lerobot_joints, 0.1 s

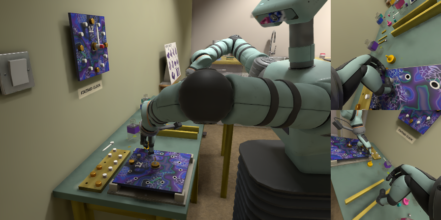R joints 108 102 -93 140 -111 49 -137, 414 -208 139, -7 25 -97, 96 29 0, 16, tips 13 19 90, 14 60 91, 5 36 62. L joints 107 49 -102 100 95 -33 29, 530 19 30, 0 0 -100, -53 85 0, 11, tips 13 -23 87, 14 -58 91, 6 -36 62. Torso joints 188. Base. Camera 399 702 430, 9 -94 -34, -100 -9 -1
{"right_j1.pos": 108.1, "right_j2.pos": 102.1, "right_j3.pos": -93.4, "right_j4.pos": 139.7, "right_j5.pos": -110.7, "right_j6.pos": 49.0, "right_j7.pos": -136.6, "right_grip.pos": 20, "right_thumb_x.pos": 13.5, "right_thumb_y.pos": 19.4, "right_thumb_z.pos": 90.1, "right_index_x.pos": 13.9, "right_index_y.pos": 59.7, "right_index_z.pos": 91.5, "right_middle_x.pos": 5.3, "right_middle_y.pos": 36.3, "right_middle_z.pos": 62.2, "left_j1.pos": 106.7, "left_j2.pos": 48.8, "left_j3.pos": -102.2, "left_j4.pos": 99.8, "left_j5.pos": 94.6, "left_j6.pos": -33.3, "left_j7.pos": 29.0, "left_grip.pos": 14, "left_thumb_x.pos": 13.1, "left_thumb_y.pos": -23.1, "left_thumb_z.pos": 87.0, "left_index_x.pos": 14.3, "left_index_y.pos": -57.9, "left_index_z.pos": 91.5, "left_middle_x.pos": 5.6, "left_middle_y.pos": -36.1, "left_middle_z.pos": 62.1, "t1.pos": 188.1, "forward.pos": 0.0, "left.pos": 0.0, "turn_left.pos": 0.0}

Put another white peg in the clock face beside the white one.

{"right_j1.pos": 108.4, "right_j2.pos": 102.1, "right_j3.pos": -93.3, "right_j4.pos": 139.6, "right_j5.pos": -110.4, "right_j6.pos": 49.2, "right_j7.pos": -136.9, "right_grip.pos": 20, "right_thumb_x.pos": 13.4, "right_thumb_y.pos": 19.3, "right_thumb_z.pos": 90.1, "right_index_x.pos": 13.8, "right_index_y.pos": 59.7, "right_index_z.pos": 91.4, "right_middle_x.pos": 5.3, "right_middle_y.pos": 36.5, "right_middle_z.pos": 61.5, "left_j1.pos": 107.1, "left_j2.pos": 49.3, "left_j3.pos": -101.8, "left_j4.pos": 100.1, "left_j5.pos": 95.7, "left_j6.pos": -33.8, "left_j7.pos": 28.4, "left_grip.pos": 17, "left_thumb_x.pos": 14.6, "left_thumb_y.pos": -20.5, "left_thumb_z.pos": 91.3, "left_index_x.pos": 14.3, "left_index_y.pos": -57.9, "left_index_z.pos": 91.4, "left_middle_x.pos": 5.6, "left_middle_y.pos": -36.3, "left_middle_z.pos": 61.7, "t1.pos": 186.9, "forward.pos": 0.1, "left.pos": -0.2, "turn_left.pos": 0.0}
